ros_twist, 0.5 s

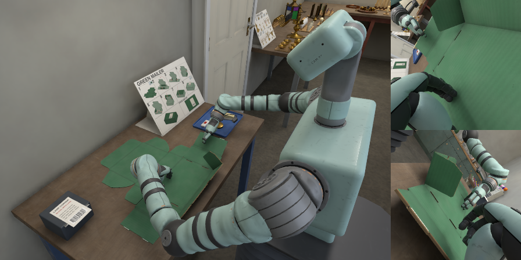R 497 -233 45, 16 26 -95, -7 97 25, 31, tips 13 9 91, 13 69 91, 5 37 62. L 528 60 14, 14 -1 -99, 0 100 -1, 70, tips 12 2 104, 15 -80 105, 3 -80 105. Base. Camera 20 599 804, 44 -68 -58, -84 -55 0

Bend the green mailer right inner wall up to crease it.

right_twist: {linear: {x: -0.003, y: 0.086, z: 0.054}, angular: {x: 0.00, y: 0.00, z: 0.00}}
right_gripper: {position: 0.031}
right_thumb: {thumb_x: 0.000, thumb_y: -0.002, thumb_z: 0.000}
right_index: {index_x: 0.000, index_y: 0.000, index_z: 0.000}
right_middle: {middle_x: 0.000, middle_y: 0.000, middle_z: 0.000}
left_twist: {linear: {x: 0.000, y: 0.000, z: 0.000}, angular: {x: 0.00, y: 0.00, z: 0.00}}
left_gripper: {position: 0.068}
left_thumb: {thumb_x: 0.000, thumb_y: 0.000, thumb_z: 0.000}
left_index: {index_x: 0.000, index_y: 0.000, index_z: 0.000}
left_middle: {middle_x: 0.000, middle_y: 0.000, middle_z: 0.000}
cmd_vel: {linear: {x: 0.000, y: 0.000}, angular: {z: 0.000}}
